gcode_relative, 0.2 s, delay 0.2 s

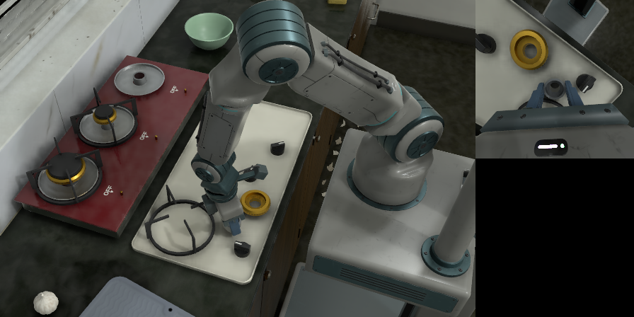R 359 123 31, -13 -12 -98, -65 76 -1, 41. Camera 100 828 1067, 22 -64 -74, -94 -34 1

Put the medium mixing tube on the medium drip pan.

G91 G1 X4.3 Y-12.4 Z19.6 A0.0 B0.0 C0.0 S30.8
